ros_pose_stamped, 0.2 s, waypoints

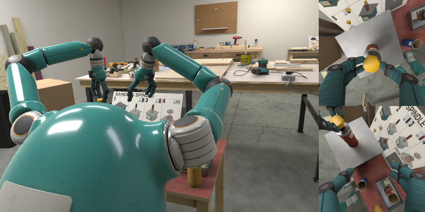R 484 99 1024, 21 40 -89, 90 -44 1, 84, tips 0 -51 145, 12 50 147, -12 50 147. L 462 283 1008, 1 1 -100, -44 -90 -1, 32, tips 0 26 145, 12 -24 146, -12 -24 146. Base. Camera -422 -381 1279, 88 38 -29, 38 -92 -6
right_pose: {position: {x: 0.4844, y: 0.0992, z: 1.0235}, orientation: {x: -0.826, y: -0.515, z: -0.198, w: 0.118}}
right_gripper: {position: 0.0836}
right_thumb: {thumb_x: 0.0000, thumb_y: -0.0509, thumb_z: 0.1455}
right_index: {index_x: 0.0115, index_y: 0.0497, index_z: 0.1469}
right_middle: {middle_x: -0.0115, middle_y: 0.0498, middle_z: 0.1465}
left_pose: {position: {x: 0.4616, y: 0.2827, z: 1.0081}, orientation: {x: -0.974, y: 0.227, z: -0.004, w: 0.005}}
left_gripper: {position: 0.0323}
left_thumb: {thumb_x: 0.0000, thumb_y: 0.0256, thumb_z: 0.1451}
left_index: {index_x: 0.0115, index_y: -0.0239, index_z: 0.1462}
left_middle: {middle_x: -0.0115, middle_y: -0.0237, middle_z: 0.1465}
base: {forward: 0.0000, left: 0.0000, turn_left: 0.000}

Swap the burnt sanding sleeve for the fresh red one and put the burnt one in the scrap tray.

right_pose: {position: {x: 0.4847, y: 0.0992, z: 1.0238}, orientation: {x: -0.826, y: -0.515, z: -0.198, w: 0.118}}
right_gripper: {position: 0.0841}
right_thumb: {thumb_x: 0.0000, thumb_y: -0.0513, thumb_z: 0.1455}
right_index: {index_x: 0.0115, index_y: 0.0503, index_z: 0.1469}
right_middle: {middle_x: -0.0115, middle_y: 0.0502, middle_z: 0.1465}
left_pose: {position: {x: 0.4618, y: 0.2827, z: 1.0082}, orientation: {x: -0.893, y: 0.450, z: -0.001, w: 0.004}}
left_gripper: {position: 0.0179}
left_thumb: {thumb_x: 0.0000, thumb_y: 0.0138, thumb_z: 0.1413}
left_index: {index_x: 0.0115, index_y: -0.0165, index_z: 0.1443}
left_middle: {middle_x: -0.0115, middle_y: -0.0144, middle_z: 0.1440}
base: {forward: 0.0000, left: -0.0001, turn_left: 0.000}
